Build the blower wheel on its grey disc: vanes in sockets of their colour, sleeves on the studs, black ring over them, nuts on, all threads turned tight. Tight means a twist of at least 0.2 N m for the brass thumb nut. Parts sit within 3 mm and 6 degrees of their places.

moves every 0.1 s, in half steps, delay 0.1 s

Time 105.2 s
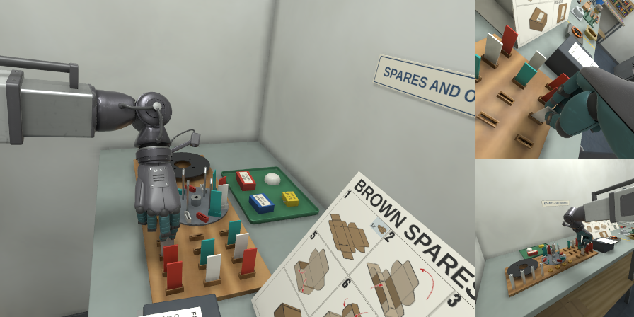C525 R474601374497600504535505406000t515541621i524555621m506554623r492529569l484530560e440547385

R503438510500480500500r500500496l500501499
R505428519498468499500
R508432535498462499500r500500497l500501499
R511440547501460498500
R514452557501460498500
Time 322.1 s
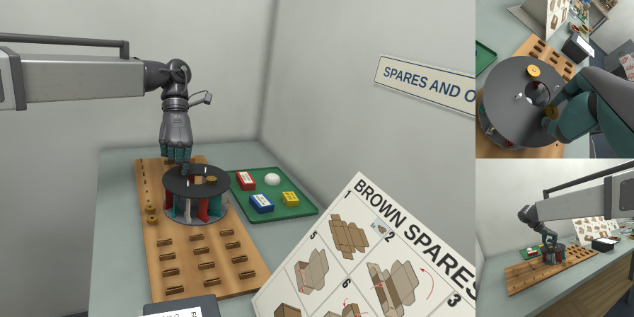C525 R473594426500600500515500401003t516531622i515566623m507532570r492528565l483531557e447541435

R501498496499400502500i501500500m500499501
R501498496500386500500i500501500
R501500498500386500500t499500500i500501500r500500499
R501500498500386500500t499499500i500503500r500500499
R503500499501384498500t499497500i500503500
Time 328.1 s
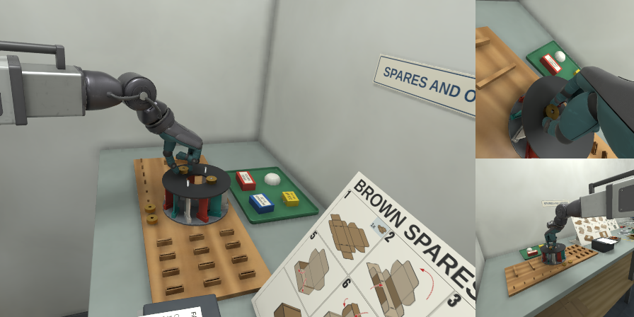C525 R473594426498600500591502541003t515531622i516566623m507533578r492529570l484529561e430541396

R503498499496616499500m500499496r500499496l500501499
R503498499496616499500
R503500499498616499500t502514495m500500497r500500496l500501499
R501500498497616501500
R501500498497616503500t502515495i501487497m500501498l500501499
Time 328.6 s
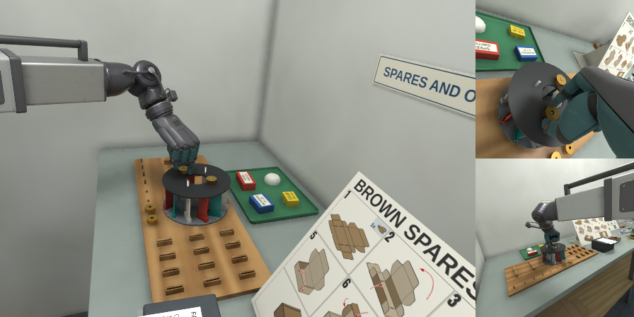C525 R473594426499600501582501442003t515529622i516564623m507532572r492528566l483530558e431541421

R500500500497616503500
R500498500499608504500t502513496i501490498
R500498500499540504500t501505498i501496499
R500500500499454502500t500499500i501500500m500499501r500500501l500500501
R500500500499400502500
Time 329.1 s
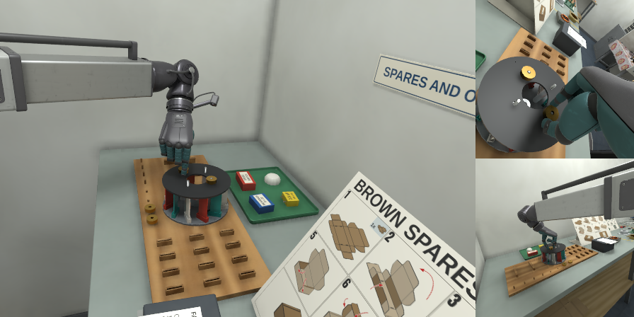C525 R473594426500600500509500400004t515529622i516564623m507533570r492528565l483531557e449541435

R501498498499386502500t499499500i499500500
R503500499500384500500t499499500i499500500
R503500499501384498500t500498500i500501500
R503500499501384498500t500495500i500506500m500501503r500500502l500500502
R500500500502386501500i500507500m500502506r500500505l500499506
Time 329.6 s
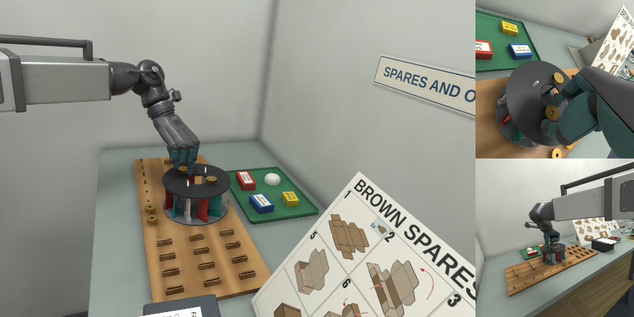C525 R473594426499600499588501453007t515527622i516567623m507532571r492528566l483531558e430541419

R500500500502384501500t500498500i499504500m500501506r499502508l500500505
R503500499503384499500t500503500i499496500m499504512r499503510l500502511
R505500498503386499500t500507500m499503510
R505498498503390499500i500494500
R504498500504388500500t500506500i501494500
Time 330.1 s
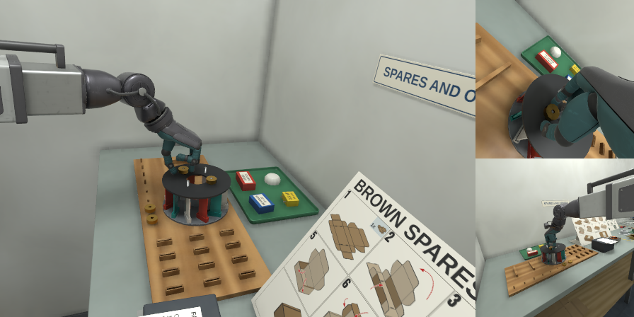C525 R473594426498600498586502551011t515526622i515569623m506535584r492531577l482532569e431541395

R504498500504386501500t500505500i500499500
R504498500504384501500t500501499i500498500
R504498501504386501500t500506498i501492499m500500499r500499498l500500499
R504498501504448501500t500511496i502487498m501498496r500499496l501499496
R504498500502538501500t500515495i502485497
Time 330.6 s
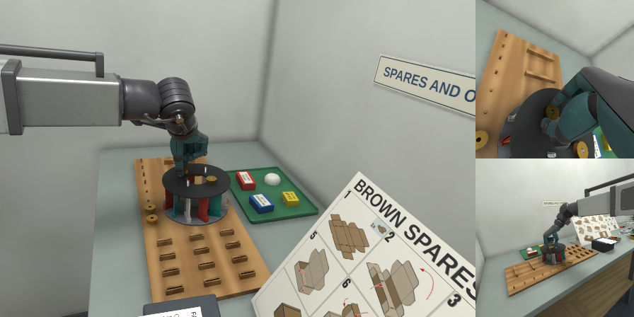C525 R473594426500600499503501600007t516529622i515566623m506536586r491531578l482532570e454541387

R501500498499596502500i502488497m500498496r500499496l502499496
R501500498500612500500t501517495i502487497m500498496r500499496l501500496
R503498499500612500500m500498496r500499496l501499496
R503498499501610498500t504515495m500499496r500499496l501499496
R503500499499612497500i502485496m500499496r500499496l501500496
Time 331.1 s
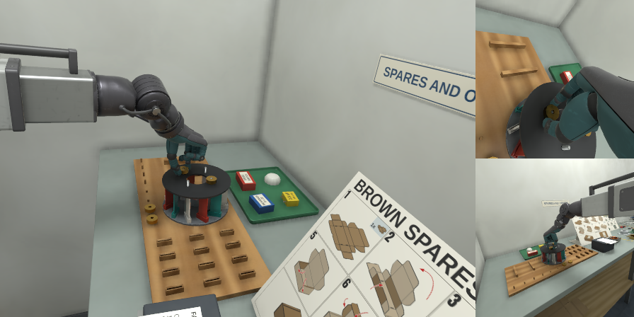C525 R473594426498600499566502575003t514531622i516566623m507533580r492530573l483531563e437541390

R503500499498614499500m500499496r500499496l501500497
R504498500498614499500t502514495m500499496r500499496l500500498
R504498500498616499500m500499496r500499496l500500498
R503498499498616499500
R503498499496616499500i501485497m500500497r500500497
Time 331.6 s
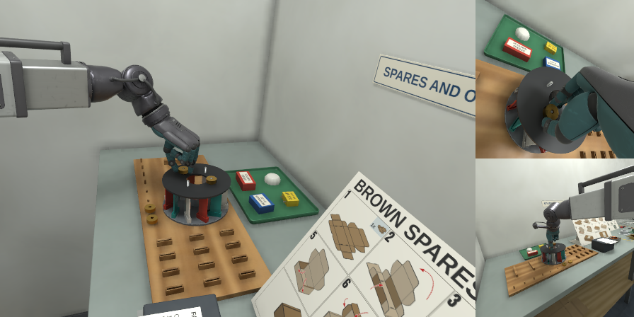C525 R473594426498600500600502495003t515530622i516565623m507532574r492528568l484530558e428541409

R503498499496616500500
R503498499497616501500
R503498499499616502500t503515495i502486497m500501498r500501497
R500498500499616504500
R502498501499588504500
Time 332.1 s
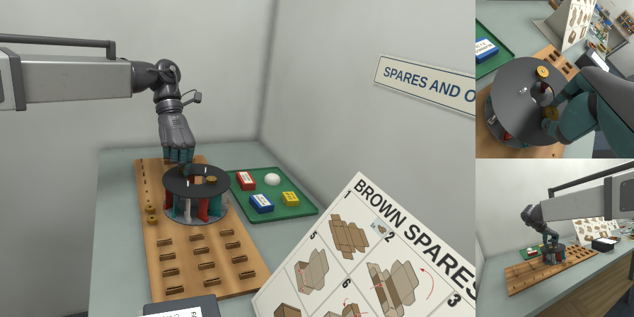C525 R473594426500600501537501407003t515529622i515564622m507532571r492528565l483531557e442542432

R502498501497542503500
hold
hold
R502498501501494503500i502488497
R503498499501456503500t501507498i500494499r500500499
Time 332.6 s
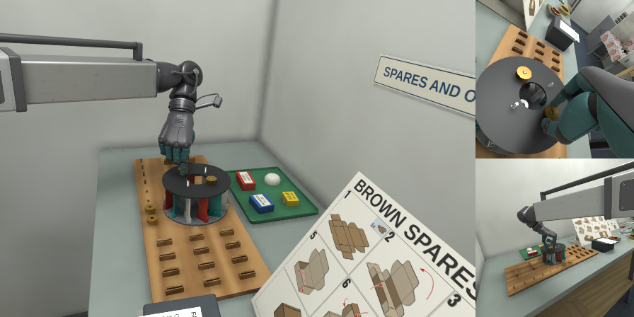C525 R473594426500600499499499400004t515529622i516564623m507532569r492529564l483531557e452542437

R503498499500412500500t500499500i500499500r500500501l501500500
R501498498500390500500i500499500r499500500l500500499
R501498498500386500500i501500500r500500499l499500500
R503500499501386498500t499499500r500500499l500500501
R501500498503384499500t499499500i500501500l500500501
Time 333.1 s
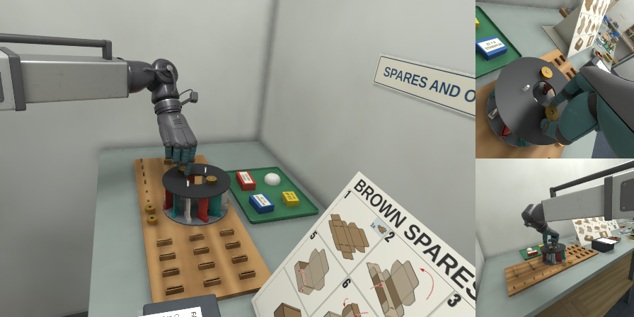C525 R473594426498600499565501424007t516528622i515566623m507532569r492529565l483531556e436541427

R501500498503384499500t499495499i499505500m500500502r500500501l501500502
R501500498503386499500t500495500i499506500m500501508r500500503l500501505
R503500499503386499500t500497500m500501506r499501509l500499507
R503500499503386499500t500503500i500495500m499504515r499503512l499502513
R503498499503388499500t500507500i500492499
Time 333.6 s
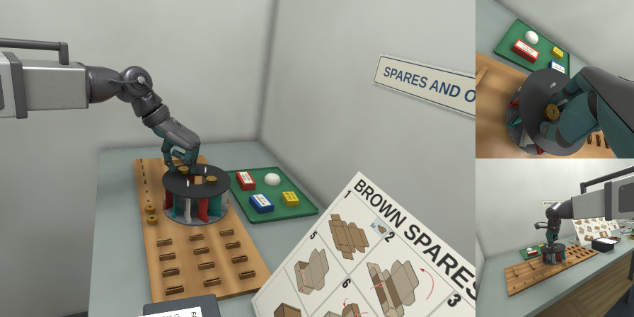C525 R473594426498600499599502517014t515523622i515572623m507533575r492529569l483531561e428541403

R504498500502390501500
R504498500504388501500t500505500i500499500m500501502r500500501
R503500499504386501500t500502500i500501500
R503498499504386501500t500504498i500497499r500499499l501500500
R504498501503394503500t501509497i502490498m500498496r500499496l501499497
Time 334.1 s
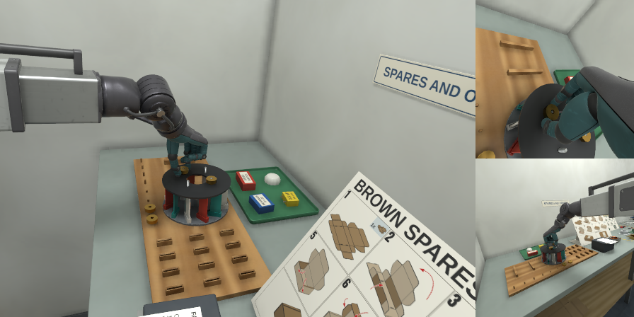C525 R473594426500600498538502592008t515529622i515568623m506536587r491532579l482532571e444541388

R504498501503466503500t501513495i502486497l502499496
R504500500501552503500i502489498m500498496r500499496l502499496
R501500498501602503500m501498496r500499496l502499496
R502498501502614501500m501498496r500499496l501499496
R502498501500614500500i501488498m500499496r500499496l501499496
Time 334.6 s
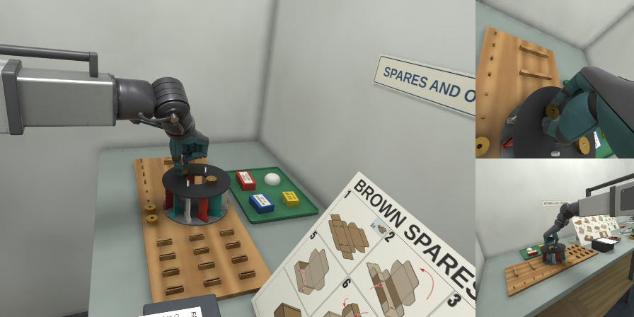C525 R473594426499600499534501594004t515531621i516566623m506534582r492530574l483531565e446541387

R502498501501612498500m500499496r500499496l501499496
R502500501499612497500m500499496r500499496
R503500499498614499500m500499496r500499496l500500498
R503498499498616499500t502512496m500499496r500499496
R503498499498616499500
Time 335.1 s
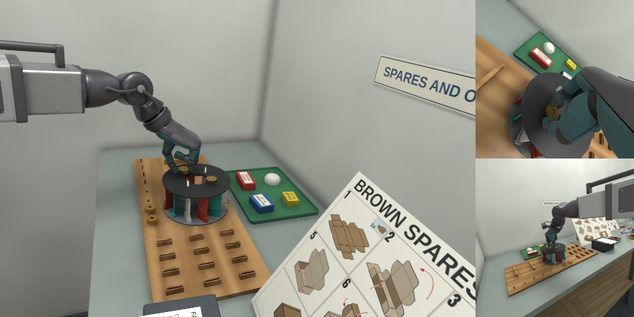C525 R473594426498600500595502531003t515531621i516566623m507532576r492529569l484529560e428541401

R503498499498618499500m500500497r500500496l500501499
R503498499498618499500
R503498499497616501500
R503500499497616501500t502513496i501490498m500501498r500500497l501501499
R502500501497616503500
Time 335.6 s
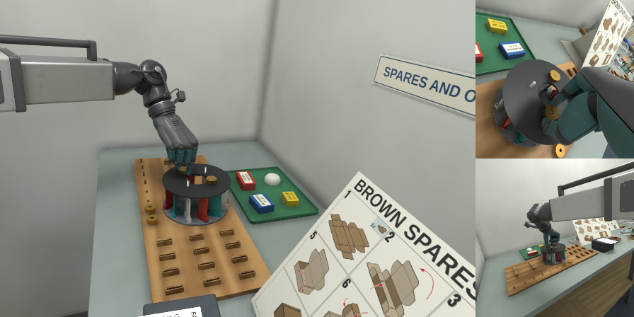C525 R473594426500600501568501427004t515530621i516565623m507532572r492528565l483530557e434541425

R502498501499612504500t502511497i501492499m500500499r500500498l500501500
R503498499499542504500t501505499i501497500r499500500l500500501
R503498499499456502500t500499500i500499500m500499501r500500501
R501498498499402502500i500501500
R501500498500386500500t500499500m500500501
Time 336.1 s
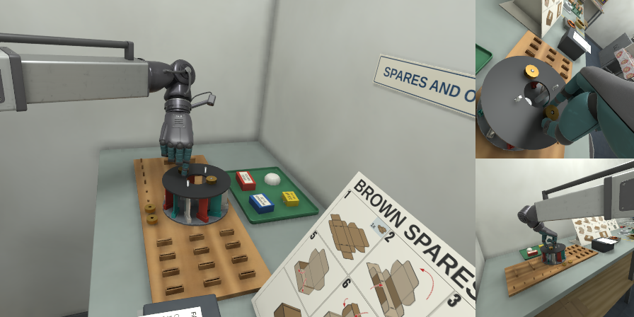C525 R473594426499600500526501403005t515529622i516566623m507532571r492528565l483531557e445542434

R501500498500384500500t500499500
R501500498501386498500t500498500i500502500
R503500499501386498500t500496500i500506500m500501503r500500503l500500502
R503500499502386501500t499496500i499506500r500500505l500499506
R502500501502386501500t499498500i499503500m500502510r499502508l499500507
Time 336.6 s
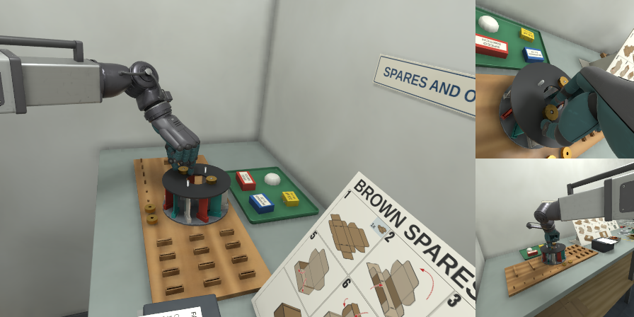C525 R473594426499600499596501472010t516526622i516569623m507532572r492528566l483531557e428541413

R503500499503386499500t500502500i500495499m499503513r499503510l499502511
R503500499504388500500t500506500i501491499
R505500498504388501500i500495500
R504500500504388501500t500505500i500503500
R504498501504386501500t500504500
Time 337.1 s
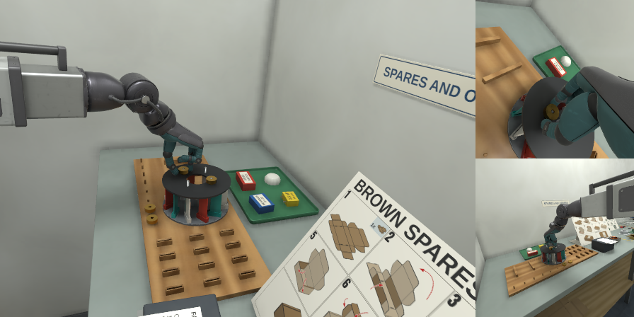C525 R473594426499600498574502567008t515528622i515567623m506536586r491531578l482532570e435541392

R504498501504386501500t500500499i500498500
R504498501504388501500t500505498i501491499m500500499r500500498l501500500
R504498501503450503500t500511497i501486498m501498496r500499496l501499497
R504498500501538503500t501514496i502486497l502499496
R501500498499596502500m500498496r500499496l502499496
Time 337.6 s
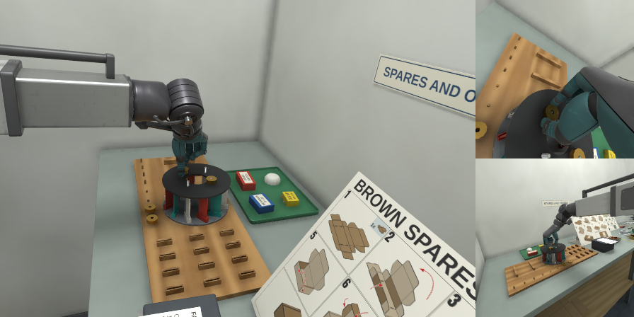C525 R473594426500600500498500600006t517529622i516565623m506535585r491531577l482532569e455542388

R501500498500612500500t501516495i502487497m500498496r500499496l502499496
R503498499502612501500t501514496i502486497m500498496r500499496l501499496
R503498499502612501500i502485497m500499496r500499496l501499496
R502500501500612500500m500499496r500499496l500499496
R504500501498614499500m500499496r500499496l500500497
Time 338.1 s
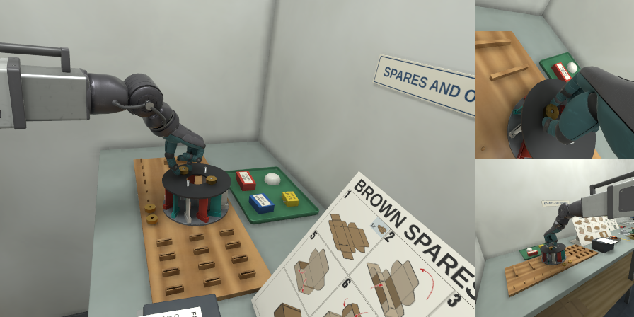C525 R473594426498600500579502561003t515531622i516566623m507532579r492529572l484530562e434541392

R503500499498614499500t502514495m500499496r500499496
R503498499496616499500t503514495i501486497m500499496r500499496l500501498
R503498499496616499500
R503500499497616501500i501487497m500500497r500500497
R501500498497616501500
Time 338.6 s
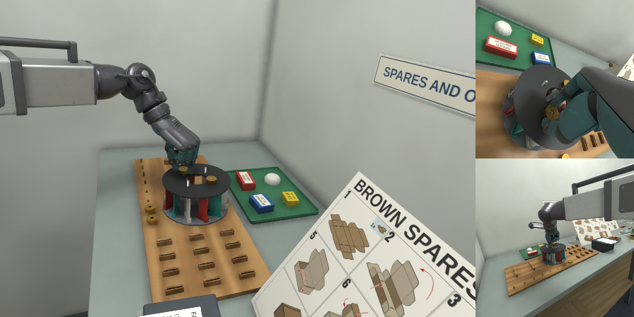C525 R473594426499600500597501474003t515530622i516565623m507531574r492528567l483531558e429541415

R501498498497616501500
R500498500497616503500m500501498r500501498
R500500500499616504500
R502498501499588504500
R502498501499542504500
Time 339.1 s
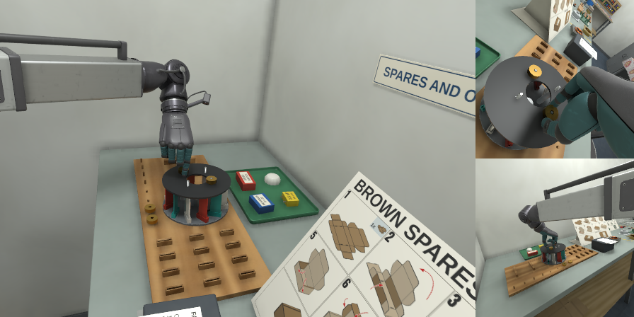C525 R473594426501600501517501401004t515530622i515564622m507532570r492529565l483531557e447542435

R500498500
hold
Rt503513496i501490498r500500498
Rt503509497i501495499
R500498500499490502500t502506499i500497500m500500501r500500499
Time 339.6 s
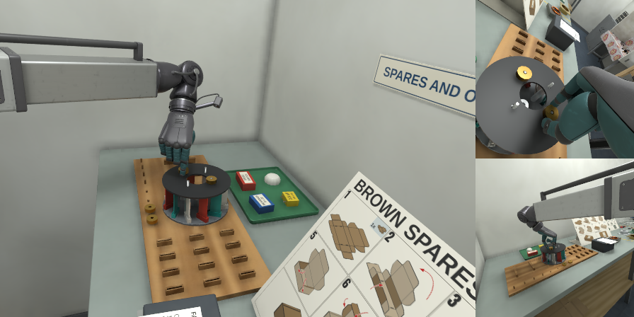C525 R473594426500600500499500400004t515530622i515564623m507532570r492529565l483531557e452542436

R501500498500450500500t500502500i500499500m500500501r499500500
R501500498500410500500t499500500i500499500m500500499r500500501
R501498498500390500500t499499500i500499500m500500499
R503500499500386500500i500499500
R503500499500384500500t499499499i500501500r500500499
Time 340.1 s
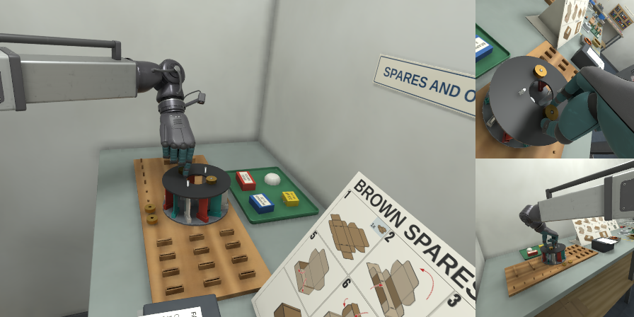C525 R473594426499600500550500413006t516528623i515566623m507532570r492529565l483531557e440542430

R501500498501384498500t499497499i500503500
R501500498503384499500t499494499i500506500m500500503r500500503l500500504
R501500498503384499500t500496500m500501510r499500503l499500509
R503498499503384499500t500499500i500503500m500501507r499502508l499501507
R503498499503386499500t500503500i500499500m499504513r499503510l500502510
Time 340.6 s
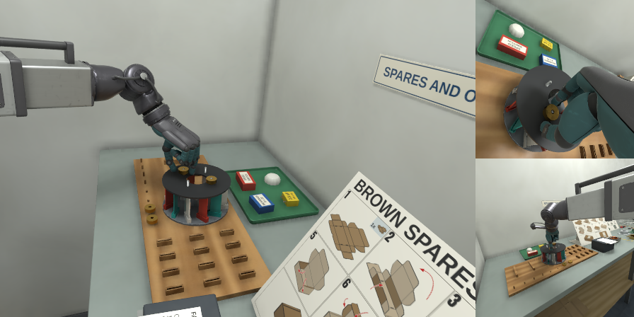C525 R473595426498600499600502498014t515523622i515571623m507532574r492529568l483531561e428541407

R503498497503388499500t500506500i500497500l500502507
R503500497504388500500
R504498500504388501500t500504500i500497500
R504498501504386501500t500504500i500497500
R504498501504384501500i500497500
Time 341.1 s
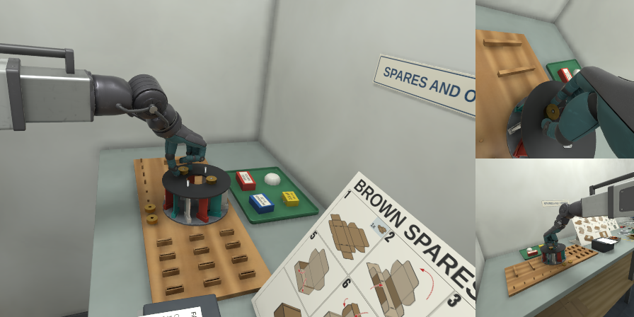C525 R473595426499600498555502584009t515529622i515569623m506536586r491532578l482532570e440541389

R504498500504398501500t500499500i500496500
R504498500502476501500i500495500
R503500499501560503500t499505499i500497500
R499500497501606503500t500512497i501493499m500499497r500499497l501499498
R501498498500614500500t502516495i502488498m501498496r500499496l502499496
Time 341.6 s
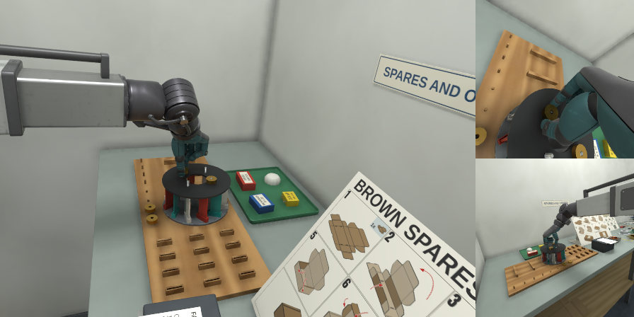C525 R473594426499600499516501599008t515528622i515565623m506536586r491532578l482532570e451542387

R503498499501614498500i502486497m501498496r500499496
R502500501501612498500m500498496r500499496l502499496
R502498501501612498500m500498496r500499496l501499496
R502498501498614499500m500499496r500499496l501499496
R503498499498616499500m500499496r500499496l501499496
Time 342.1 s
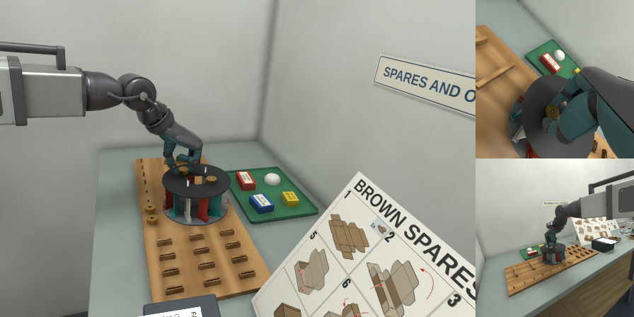C525 R473595426498600500592502539004t515531622i516566623m506534581r492530573l483531564e430541397

R503498499498616499500m500499496r500499496l501500497
R503498499498616499500m500499496r500499496l501500497
R503498499498618499500m500499496r500499496
R503498499498618499500m500499496r500500496l500501498
R503498499497616501500
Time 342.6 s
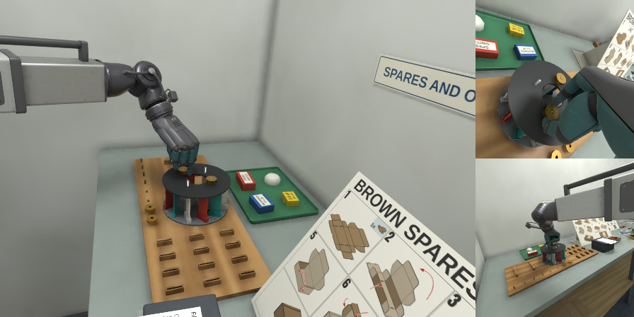C525 R473595426499600501581501441003t515530622i516565623m507532575r492528568l484530559e431542421

R503498499497616503500i501487497m500500497r500500497l500501499
R503498499497606503500t502511497i501490498
R503498499497534501500t501504499i501496500m500501500r500500499
R503498499499448502500t500499500i501500500m500500502r500500501
R501498498499398502500i501500500
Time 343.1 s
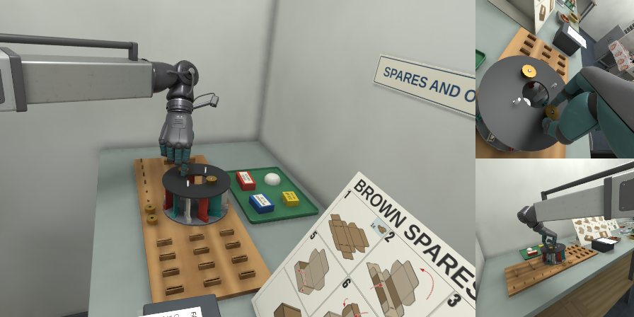C525 R473594426499600500509500400004t515530622i515565623m507532571r492528565l483531557e448542436

R501500498500388500500t500499500i500501500
R503500499501386498500
R503500499503384499500t499498500i499503500
R501500498502386501500t500496500i500504500
R501500498502386501500i500503500
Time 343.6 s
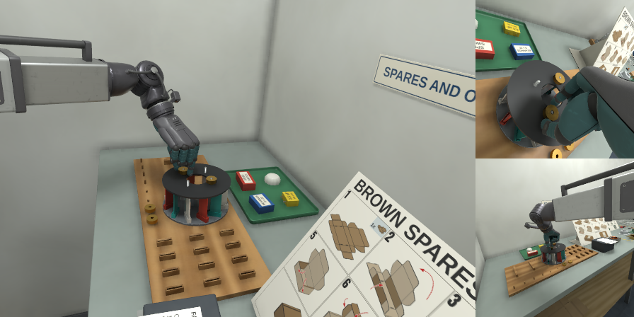C525 R473594426499600499589501455007t515527622i516568623m507532573r492528566l483531557e430542418

R503500499503386499500t500497500m500501503r500500503l500500505
R503498499503386499500t500503500i500499500m499504514r499503512l499501514
R503498499503388499500t500506500i500496500r499503511
R504498500504390500500
R504500500504388501500t500505500i500495500
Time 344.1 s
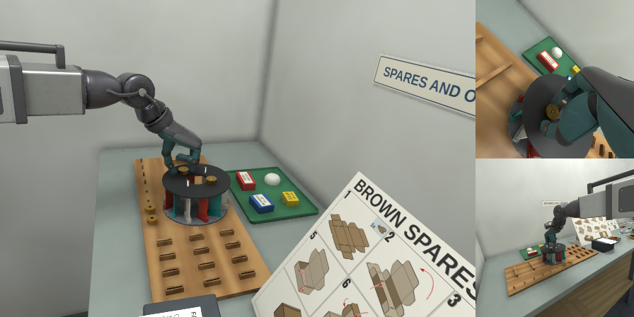C525 R473595426499600498585502552010t515527622i516569623m506535584r491531577l483531568e431541395

R504500500504386501500t500505500i499500500
R504498501504384501500t500504498i500495499r500500499
R504498501503390503500t500509497i501490499m501499497r500499496l500500498
R504498501503458503500t500513495i502485497m501498496l501499496
R504498500501546503500t500514495m501498496r500499496
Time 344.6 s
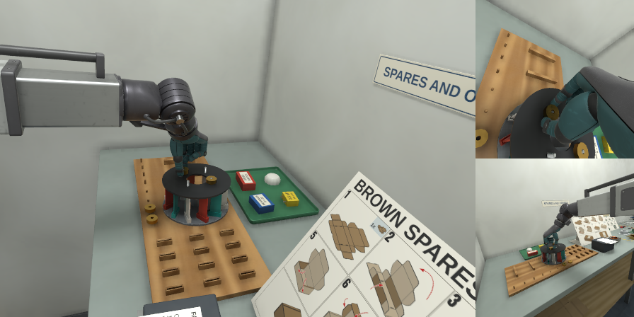C525 R473594426501600499511501599006t516530622i515567623m506536587r491532579l482532570e454542388

R501498498501600503500t499512496i502490498m500498496r500499496l502500496
R503498499502614501500t499510497i501491499m500498496r500499496l502500496
R503500499500614500500t500511497i501489498m500499496r500499496l501500496
R503500499500610500500t501512496i501487497m500499496r500499496l500499496
R503498499498610499500t502513495i502487497m500499496r500499496l500499496
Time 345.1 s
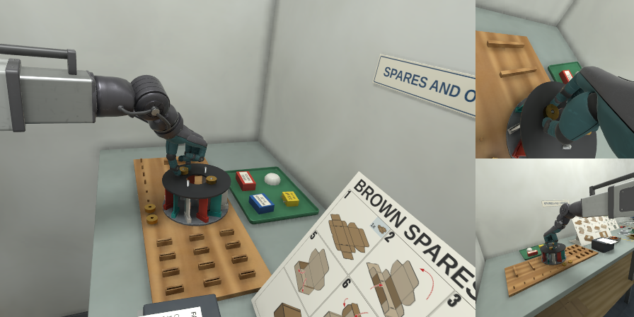C525 R473595426498600500567502574004t515531622i516566623m507533580r491530572l484531562e437542390

R503498499498612499500m500499496r500499496l500500497
R503498499499616497500t501512496m500499496r500499496
R503498499499616497500m500500496r500500496l500501498
R503498499498616499500
R503498499497616501500m500500497r500500496
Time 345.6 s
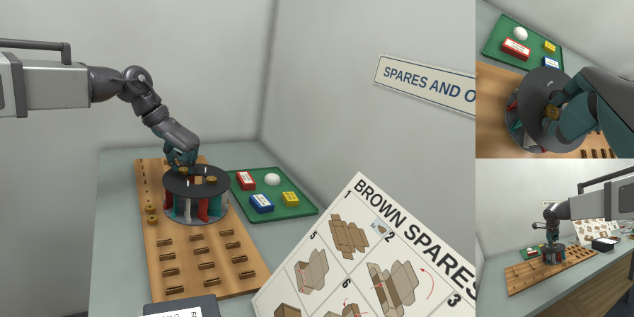C525 R473595426499600501598501482003t515530622i516565623m507532573r492528567l483531557e427542410

R503498499497616501500
R503498499497616503500
R501498498499616504500t502514495m500501499
R501498498499614504500
R501498498499582504500
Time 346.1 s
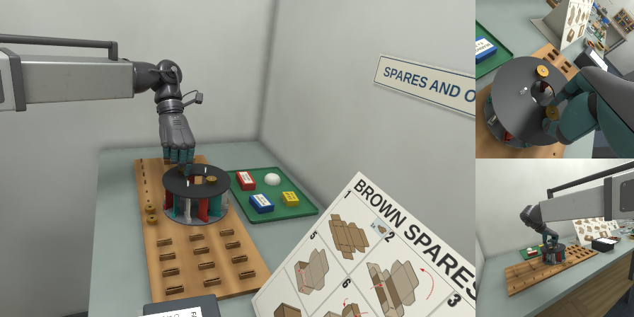C525 R473595426500600500544500410003t514530622i516565623m507532571r492528565l483531556e442542433

R501498498499538504500
Rt504513496i501489498
Rt503509498i500493499
Rt502505498i500496499m500500501r500501499l500500502
R501498498502470501500t500503499i500498500r500500499l500500501
